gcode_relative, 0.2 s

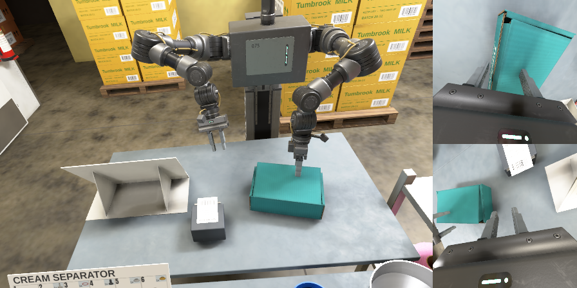R 548 -247 1001, 43 15 -89, -6 -98 -19, 30. L 580 58 893, 21 -5 -98, 95 -22 21, 66. Base. Camera 1363 -185 1685, -77 -7 -63, -1 100 -9

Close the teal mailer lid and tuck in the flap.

T2 G91 G1 X-1.2 Y-0.1 Z-5.2 A0.7 B2.0 C0.0 S65.8
